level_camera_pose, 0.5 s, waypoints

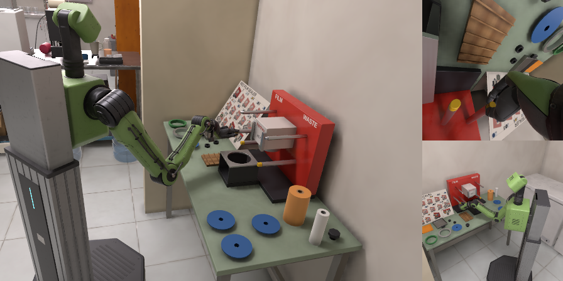R 168 628 1376, 96 -1 27, -19 71 67, 8, tips 15 32 124, 24 54 125, 6 57 124, -10 43 56. Base. Camera 775, 3 44 90, 100 -8 0
R542657594596499527481571567008t500500500i500500500m500500500r500500500 B500500500

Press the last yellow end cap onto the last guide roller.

R546657595596500527482574564000t502517494i498493497m500494497
